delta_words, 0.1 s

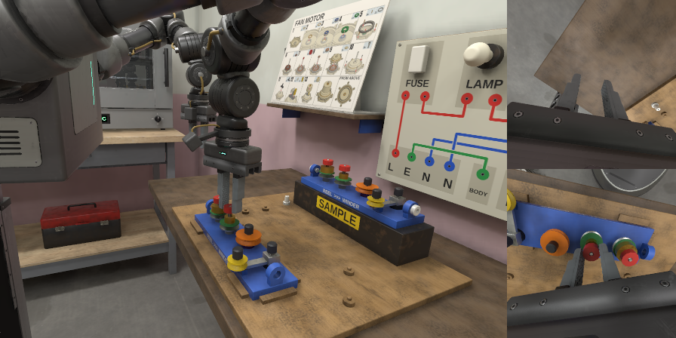R -35 226 574, 0 100 0, -77 0 63, 25. L -167 181 969, 0 100 0, 83 0 -56, 33. Camera 316, 1 26 97, 100 -5 0

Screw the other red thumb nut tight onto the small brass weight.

R near 1 ccw 23 open 15 L right 0 tipaway 0
